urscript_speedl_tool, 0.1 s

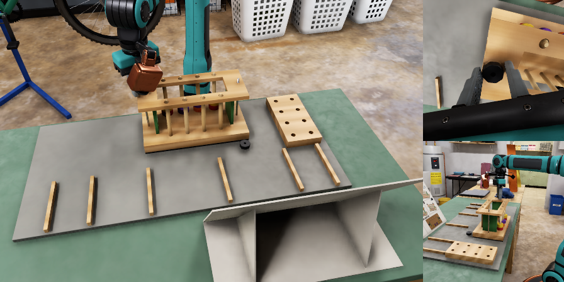R -198 567 793, 0 100 0, 82 0 58, 36. Camera 749, -1 70 72, 100 1 0

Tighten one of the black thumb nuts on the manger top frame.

speedl(in_tool([0.000, 0.000, 0.000, 0.02, 0.02, -2.04]), a=5)
rq_move(172)
